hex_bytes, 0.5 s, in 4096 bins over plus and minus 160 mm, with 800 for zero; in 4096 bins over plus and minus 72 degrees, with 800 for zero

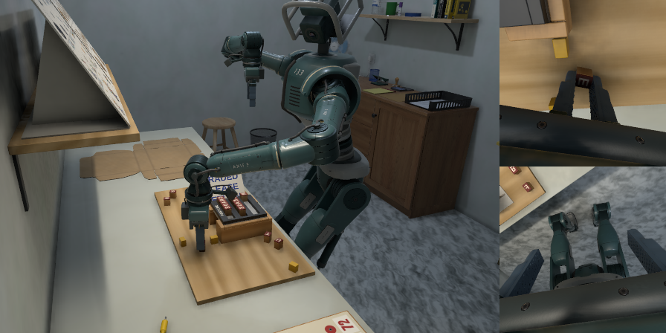R 9 338 1452, 0 100 0, -7 0 100, 110. L -123 591 894, 0 100 0, 8 0 -100, 19. Base. Camera 628, 0 39 92, 100 -1 0

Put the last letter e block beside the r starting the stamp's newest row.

8008008008008008000008C87195B17FE80169BEB5800800800
